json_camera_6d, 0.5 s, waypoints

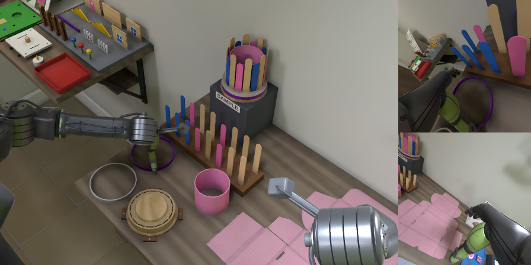R 221 183 670, 0 68 73, 71 -52 48, 96, tips 15 -12 123, 21 106 124, 4 106 125, -13 107 122, -28 104 102. L -134 48 1308, 0 67 74, 12 74 -67, 96, tips 15 34 108, 21 -127 109, 4 -128 110, -13 -128 106, -30 -121 88. Base. Camera 1015, 0 -68 -73
{"right": {"position": [0.221, 0.183, 0.670], "rotation": [-0.703, -0.519, 0.486, 0.711, -0.516, 0.478], "gripper": 0.096, "thumb": [0.015, -0.012, 0.123], "index": [0.021, 0.106, 0.124], "middle": [0.004, 0.106, 0.125], "ring": [-0.013, 0.107, 0.122], "little": [-0.028, 0.104, 0.102]}, "left": {"position": [-0.134, 0.048, 1.308], "rotation": [0.993, -0.090, 0.078, 0.119, 0.736, -0.666], "gripper": 0.096, "thumb": [0.015, 0.034, 0.108], "index": [0.021, -0.127, 0.109], "middle": [0.004, -0.128, 0.110], "ring": [-0.013, -0.128, 0.106], "little": [-0.030, -0.121, 0.088]}, "base": [0.000, 0.000, 0.000]}

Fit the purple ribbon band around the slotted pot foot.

{"right": {"position": [0.221, 0.184, 0.670], "rotation": [-0.703, -0.518, 0.487, 0.711, -0.516, 0.477], "gripper": 0.096, "thumb": [0.015, -0.012, 0.123], "index": [0.021, 0.106, 0.124], "middle": [0.004, 0.106, 0.125], "ring": [-0.013, 0.107, 0.122], "little": [-0.028, 0.104, 0.102]}, "left": {"position": [-0.135, 0.058, 1.317], "rotation": [0.993, -0.090, 0.078, 0.119, 0.736, -0.666], "gripper": 0.096, "thumb": [0.015, 0.034, 0.108], "index": [0.021, -0.127, 0.109], "middle": [0.004, -0.128, 0.110], "ring": [-0.013, -0.128, 0.107], "little": [-0.031, -0.123, 0.085]}, "base": [0.000, 0.000, 0.000]}
